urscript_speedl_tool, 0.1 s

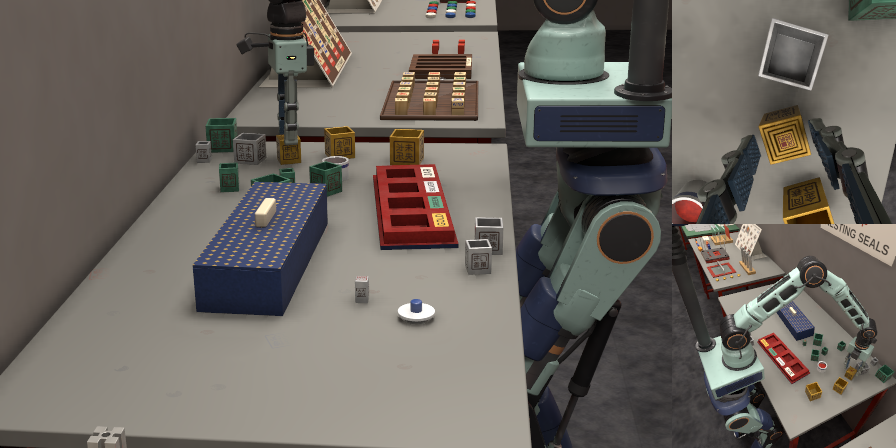R -110 548 1989, -3 100 -1, -22 0 98, 53. Base. Camera 614, -1 35 94, 100 3 0

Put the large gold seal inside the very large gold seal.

speedl(in_tool([0.000, 0.000, 0.000, 0.00, 0.00, 0.00]), a=5)
rq_move(157)
set_base([0.000, 0.000, 0.00])
